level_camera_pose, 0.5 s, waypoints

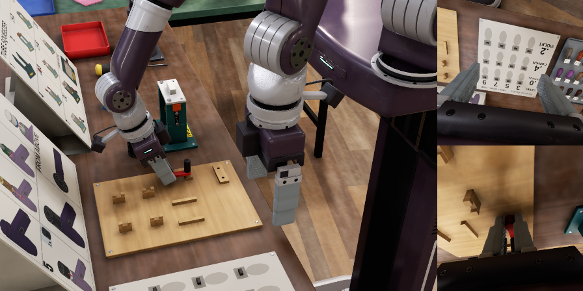R -110 746 967, 36 93 10, -28 0 96, 17. L 69 517 630, 0 100 1, 29 0 -96, 94. Base. Camera 767, 0 57 82, 100 0 0
R472687492536593510472500596017 L517629407500600501529500404094 B500500500

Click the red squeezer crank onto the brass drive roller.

R465669498509597523449484585000
